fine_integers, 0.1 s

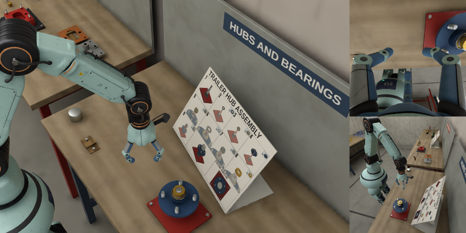R 394 -173 172, 0 -1 -100, -55 -83 1, 71, tips 0 -44 147, 38 22 146, -38 22 146. Base. Camera 1 -876 1242, 40 54 -75, 80 -60 -1
39417,-17322,17246,30014,-9003,119,7134,0,-4359,14658,3773,2199,14614,-3788,2189,14616,0,0,0

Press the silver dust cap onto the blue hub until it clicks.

38693,-11995,16446,30205,-8347,122,7140,0,-4325,14657,3772,2188,14621,-3783,2176,14624,-1,1,0
